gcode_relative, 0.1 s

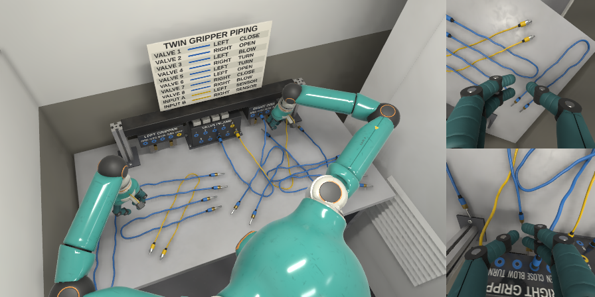R 424 -476 126, 21 -11 -97, 26 96 -6, 3, tips 0 -11 146, 12 9 147, -12 9 147. L 503 174 201, 0 0 -100, -1 100 0, 15, tips 0 17 146, 12 -16 146, -12 -15 147. Base. Camera 18 294 1128, 39 -43 -82, -72 -69 2

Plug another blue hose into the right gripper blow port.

T1 G91 G1 X2.4 Y-1.0 Z-19.7 A-0.4 B-0.3 C0.7 S8.6
T1 M100 (thumb) 0.0 -5.2 -0.1
T1 M100 (index) 0.0 4.4 0.2
T1 M100 (middle) 0.0 4.4 0.0
